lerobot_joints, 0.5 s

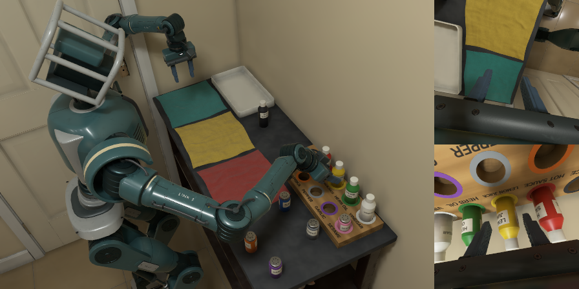R joints 70 47 -78 82 -133 53 -132, 663 -295 892, 68 -3 -74, 4 100 0, 56. L joints 107 61 -86 119 -74 102 -30, 373 246 1056, 1 -1 -100, -100 -1 -1, 50. Torso joints 369. Base. Camera 89 -1001 1897, 21 69 -69, 92 -38 -11
{"right_j1.pos": 70.1, "right_j2.pos": 46.8, "right_j3.pos": -77.7, "right_j4.pos": 82.1, "right_j5.pos": -133.3, "right_j6.pos": 53.5, "right_j7.pos": -132.4, "right_grip.pos": 51, "left_j1.pos": 107.3, "left_j2.pos": 61.3, "left_j3.pos": -86.3, "left_j4.pos": 119.4, "left_j5.pos": -73.6, "left_j6.pos": 101.5, "left_j7.pos": -29.5, "left_grip.pos": 46, "t1.pos": 369.3, "forward.pos": 0.0, "left.pos": 0.0, "turn_left.pos": 0.0}

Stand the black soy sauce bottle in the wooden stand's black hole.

{"right_j1.pos": 71.1, "right_j2.pos": 51.1, "right_j3.pos": -77.3, "right_j4.pos": 93.4, "right_j5.pos": -133.1, "right_j6.pos": 58.8, "right_j7.pos": -129.7, "right_grip.pos": 57, "left_j1.pos": 107.3, "left_j2.pos": 61.3, "left_j3.pos": -86.3, "left_j4.pos": 119.4, "left_j5.pos": -73.6, "left_j6.pos": 101.5, "left_j7.pos": -29.5, "left_grip.pos": 46, "t1.pos": 369.3, "forward.pos": 0.1, "left.pos": 0.0, "turn_left.pos": 0.0}
